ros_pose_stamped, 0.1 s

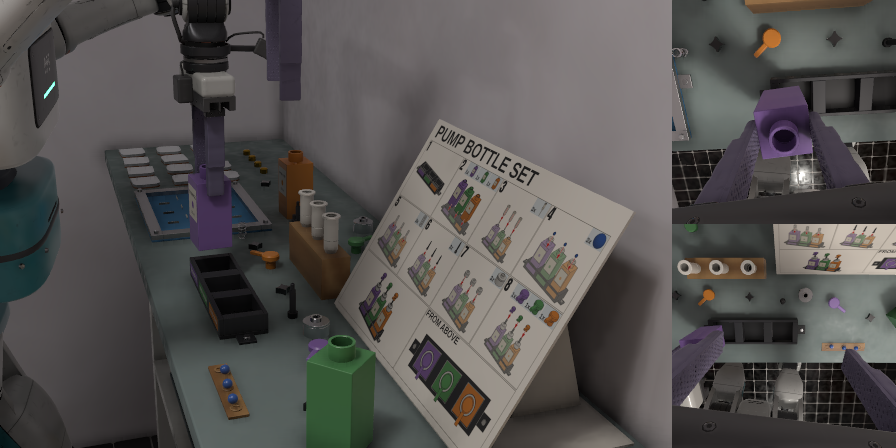R 437 -51 331, 0 0 -100, 0 -100 0, 128. L 347 110 155, -1 1 -100, 23 -97 -1, 51. Base. Camera 307 -1092 509, 18 93 -33, 98 -18 2
right_pose: {position: {x: 0.4373, y: -0.0511, z: 0.3311}, orientation: {x: -1.000, y: 0.000, z: -0.001, w: 0.000}}
right_gripper: {position: 0.1280}
left_pose: {position: {x: 0.3473, y: 0.1103, z: 0.1554}, orientation: {x: -0.993, y: -0.115, z: 0.002, w: 0.006}}
left_gripper: {position: 0.0515}
base: {forward: 0.0000, left: 0.0000, turn_left: 0.000}

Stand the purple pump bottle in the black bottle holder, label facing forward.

right_pose: {position: {x: 0.4372, y: -0.0510, z: 0.3312}, orientation: {x: -1.000, y: 0.000, z: -0.001, w: 0.001}}
left_pose: {position: {x: 0.3497, y: 0.0931, z: 0.1434}, orientation: {x: -0.997, y: -0.076, z: 0.000, w: 0.000}}
left_gripper: {position: 0.0454}
base: {forward: -0.0002, left: 0.0000, turn_left: 0.000}
